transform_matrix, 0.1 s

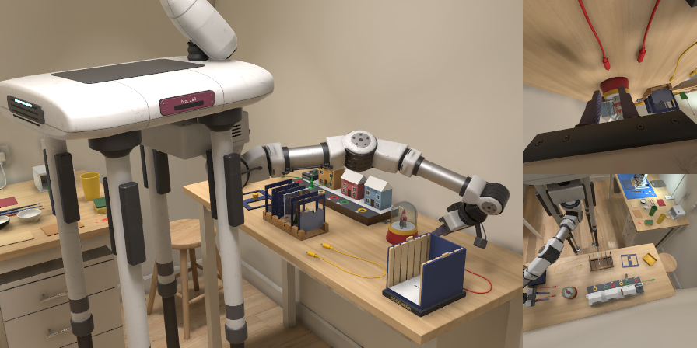R 705 -371 76, 14 70 -70, -98 21 1, 30. Base. Camera -664 -1158 787, 63 71 -33, 74 -67 -3
matrix: -0.155 -0.978 0.141 0.705 -0.680 0.209 0.702 -0.371 -0.716 0.013 -0.698 0.076; gripper: 0.030
base: 0.000 0.000 0.000

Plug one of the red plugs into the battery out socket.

matrix: -0.156 -0.977 0.142 0.704 -0.682 0.211 0.700 -0.369 -0.715 0.013 -0.699 0.066
